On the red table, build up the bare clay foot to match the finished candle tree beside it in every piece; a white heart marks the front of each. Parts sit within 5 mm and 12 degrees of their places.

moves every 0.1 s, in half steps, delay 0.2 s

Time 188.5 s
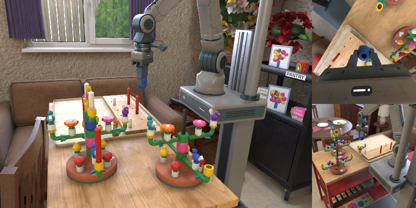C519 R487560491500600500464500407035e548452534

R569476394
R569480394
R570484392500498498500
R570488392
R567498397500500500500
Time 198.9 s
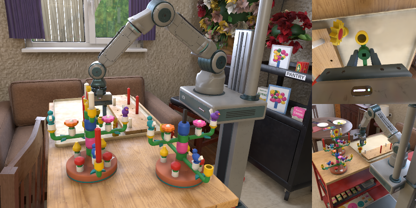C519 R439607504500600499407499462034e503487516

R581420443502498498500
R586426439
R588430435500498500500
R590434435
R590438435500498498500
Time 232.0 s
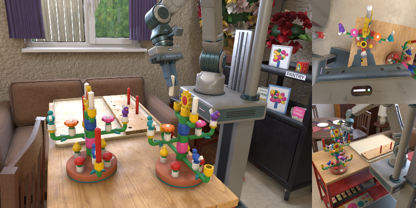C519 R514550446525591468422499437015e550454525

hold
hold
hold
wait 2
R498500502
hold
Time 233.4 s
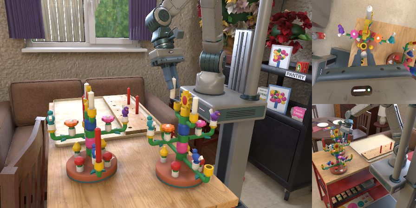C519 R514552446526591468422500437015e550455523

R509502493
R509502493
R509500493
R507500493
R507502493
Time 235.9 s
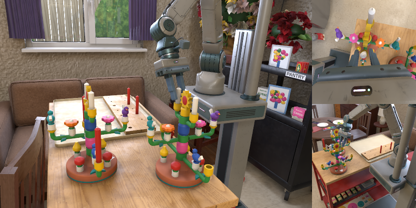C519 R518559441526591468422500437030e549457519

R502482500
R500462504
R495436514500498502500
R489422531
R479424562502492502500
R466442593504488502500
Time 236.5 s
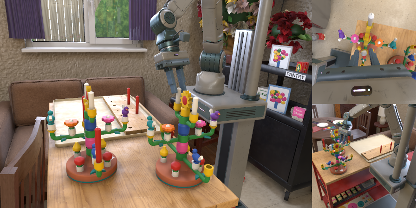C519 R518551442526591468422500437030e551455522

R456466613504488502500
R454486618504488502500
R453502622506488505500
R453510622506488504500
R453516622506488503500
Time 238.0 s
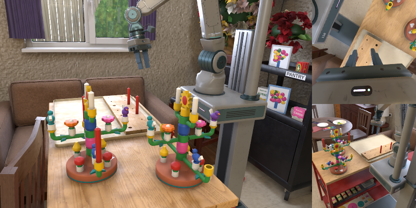C519 R485552530524596483445499417040e547450546

R454548612504488504500
R454552610503490506500
R454556610503490506500
R455560608504490504500
R455564603502490504500
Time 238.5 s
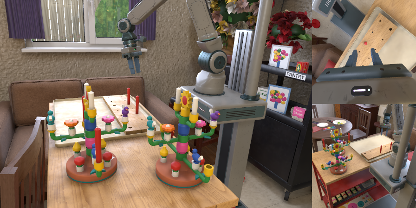C519 R473564560522597488454500411040e530456547

R460570595501490506500
R467570581501492506500
R477558552
R488544525502498502500
R495522508
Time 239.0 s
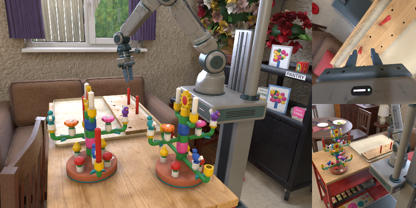C519 R463582587520598491462499408040e509468555

hold
hold
hold
hold
R500500498
hold
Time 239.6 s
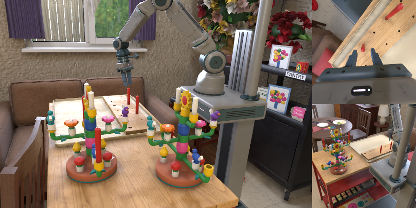C519 R461588590519598492463499407040e505472557

hold
hold
R504514500
R508528501
R508544501500500498500
R506552503
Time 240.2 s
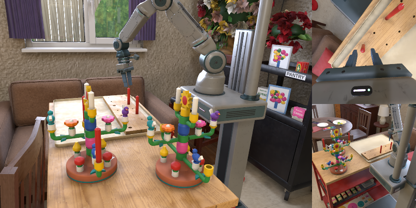C519 R462590590519598492463499407040e505472557

R502556502
R500554500
R500540498
R500526500
hold
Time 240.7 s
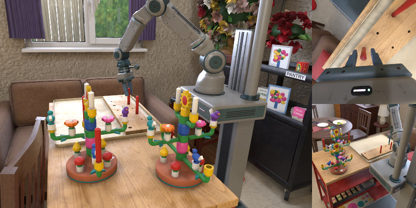C519 R463603590520598492463500407040e499479558

hold
hold
R500500500500500500460
hold
hold
hold
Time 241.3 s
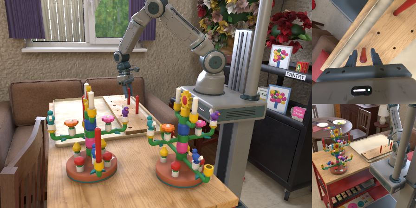C519 R463605590520598492463500407028e497481559

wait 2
R500486500
R500470500
R500450500
R502438496
R510422481
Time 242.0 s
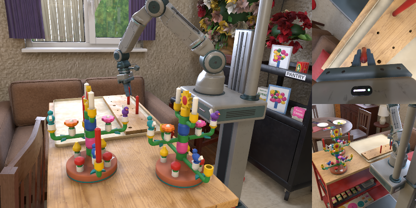C519 R463602590520598492463500407015e499479559

R518410459
R528408436e574442458
R535416415
R540424403
R543428399
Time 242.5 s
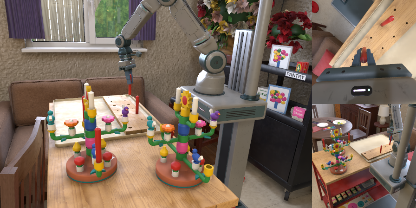C519 R466581582519598492463500407015e513466553

R545434395
R543438393500498498500
R543440391
R545444392
R545446392
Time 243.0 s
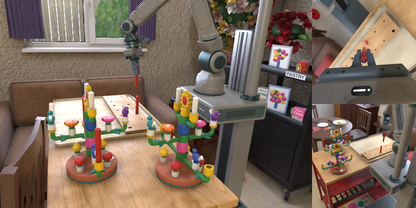C519 R477563555519598493463500407015e536453546

R546448390
R546450388
R546452388
R546454388
R546456386
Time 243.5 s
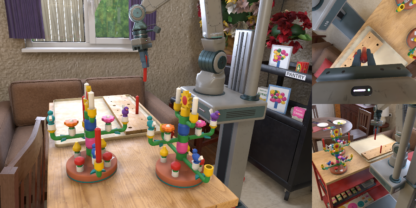C519 R489548525520598493463500407015e553448548

R546458386
R546458386
R546462384
R546464384
R546466382
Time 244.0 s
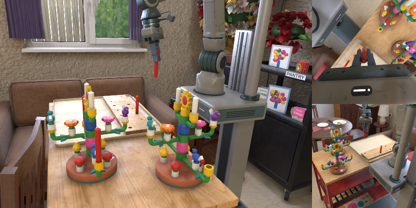C519 R501536495520598493463500407015e558448546

R548468382
R548472382
R548474382e493516437
R546478382e496520429
R548482380
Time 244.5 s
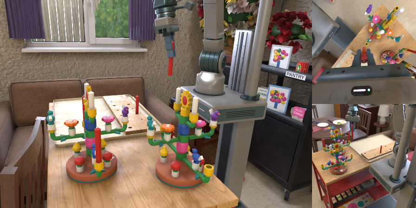C519 R513528463520598492463500407015e556450535

R548488380
R547492380
R547502378
R548512380
R546532384
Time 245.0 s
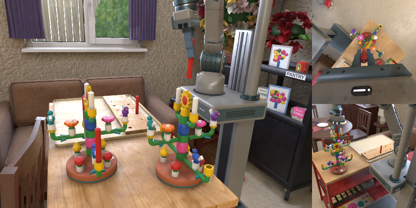C519 R526524431520598493463501407015e554458515

R541552393
R531580418
R521602448
R508616477
R501626494
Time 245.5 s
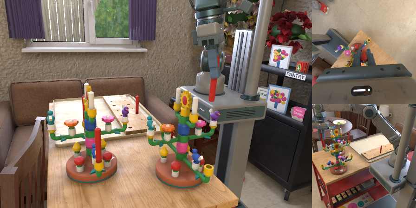C519 R538535402520598493464501407015e553475491

R498626500
R498616502
R500586502500498500500
R500554502
R498524500
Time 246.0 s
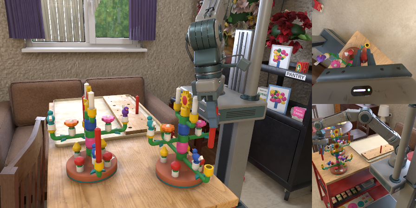C519 R539567399520598492464500407015e552483485

hold
hold
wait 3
R502500502
hold
hold
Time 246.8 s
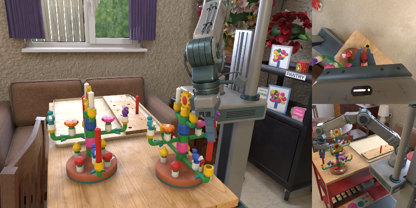C519 R539574399520598493464500407015e552485483

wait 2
R500500498
R499502494
R499502492
R499502490
R499502490
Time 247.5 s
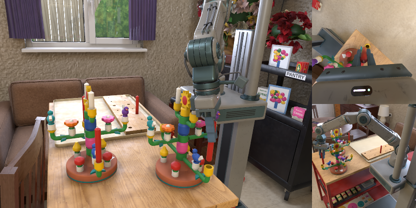C519 R539575399520598493464500407015e552485483

R499506490
R499506492
R501508494
R500508496
R500510498
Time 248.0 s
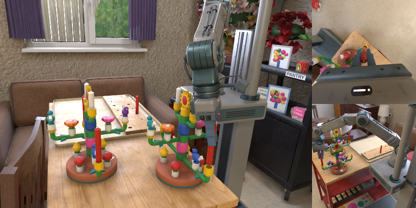C519 R539576396520598493464500407015e551488481

R500510500
R500510500
R500510500
R500512500
R500512500
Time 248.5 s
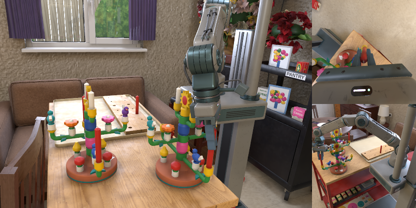C519 R539578396520598493464500407015e551490480

R500510500
R500508502
R500508502
hold
R500502500500500500515
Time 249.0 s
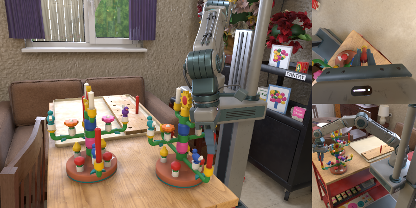C519 R539582396520598493464500407015e551491479

R500500500
hold
hold
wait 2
R500482500
R500458502
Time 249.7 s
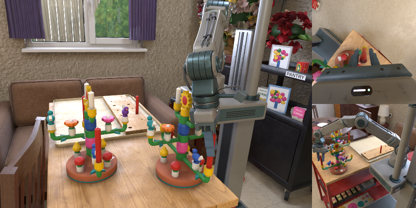C519 R539582396520598493464500407030e551491479

R500422502
R498396504
R492380517
R487382537
R476396564
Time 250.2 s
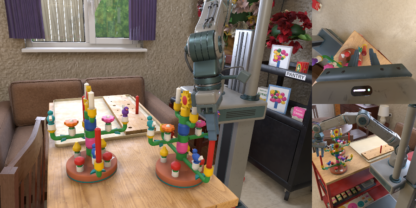C519 R539567396520598492464500407030e552486482

R466414587
R459438607
R456456617
R453472620
R453482622
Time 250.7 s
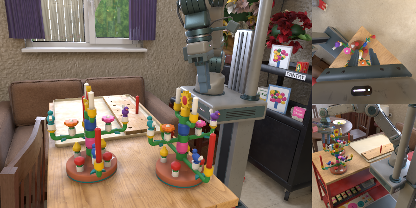C519 R532542414520598492464500407030e552468500

R451492624
R451500626
R451506624502500502500
R451510624502502502510
R453516622
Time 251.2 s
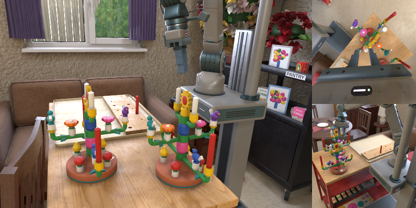C519 R519537446520598492464500407030e553454523

R451520622
R452524620
R453526620
R454530618
R454534618
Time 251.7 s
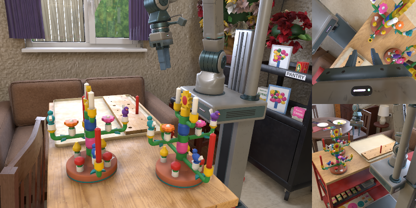C519 R507541479519598492463499407040e555449539

R454538616
R454542616
R454546614500500500500
R456552611
R457558609e457512488
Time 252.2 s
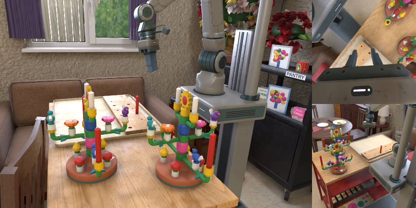C519 R495551510519598492463500407040e554448546

R457562607
R459570601
R462580595
R467590579
R475592562
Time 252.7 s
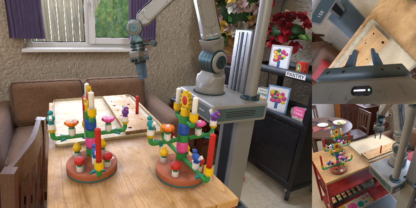C519 R483567539520598492463499407040e540452544

R485574537
R493550515
R498524502
hold
R500500500
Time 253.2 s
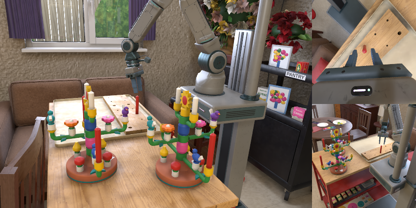C519 R478587554520598492463500407040e521461543

hold
R500502500
R500514500
R500528498500502500500
R500542498
R498550498
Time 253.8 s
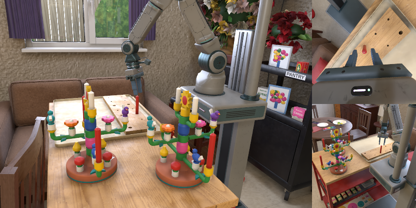C519 R478589554519598492463500407040e520462542

R498552500
R498550500
R500538500
R500524500
R500510500
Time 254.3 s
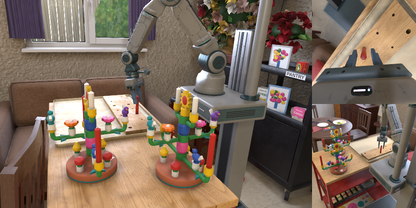C519 R478602553520598492463500407040e511469542

hold
hold
R500500500500500500460
hold
hold
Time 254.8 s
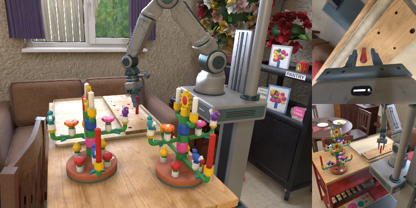C519 R478605553519598492463500407040e508471542

hold
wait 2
R500488500
R502472500
R502456500
R502446498
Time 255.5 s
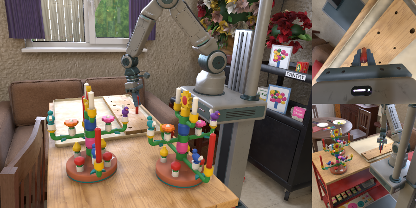C519 R478605553520598492463500407015e509471542

R505432488
R510424475
R521424446
R529432418
R535444401
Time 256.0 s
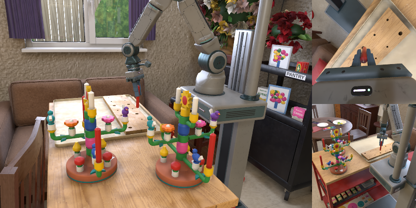C519 R479589551519598492463500407015e521462542

R537454395
R538462391
R538468389
R540472389500498500500
R540476389
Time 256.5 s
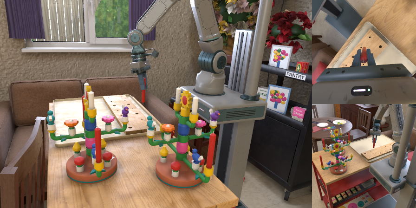C519 R487574525519598492463500407015e539454538

R538482387
R538486385e517504463
R540492385
R540498387
R537510393
